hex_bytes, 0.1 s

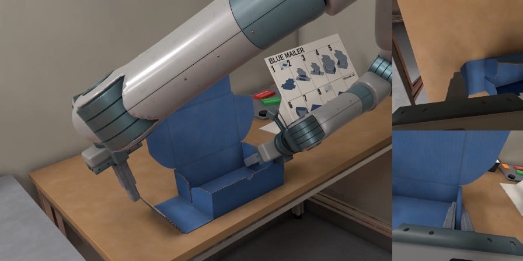R 101 591 1153, -47 58 67, 82 0 57, 11. L -213 547 940, 18 97 13, 79 -23 57, 0. Base. Camera 1402, -4 38 92, 99 10 0

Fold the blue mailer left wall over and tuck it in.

800800800800800800EAA80380C89D7917F67FDFF87FD7FF7FD
